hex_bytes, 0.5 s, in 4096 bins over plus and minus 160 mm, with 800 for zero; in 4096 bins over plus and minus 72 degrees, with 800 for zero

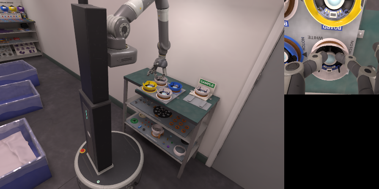R 201 587 1261, 0 100 1, -77 0 64, 16, tips 0 -21 176, 30 97 176, 0 18 178, -30 97 175. Base. Camera 674, 5 53 85, 100 -9 0

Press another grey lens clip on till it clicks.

D3882B7EA80680C825E4F800800800800800800800800800800800800800800800
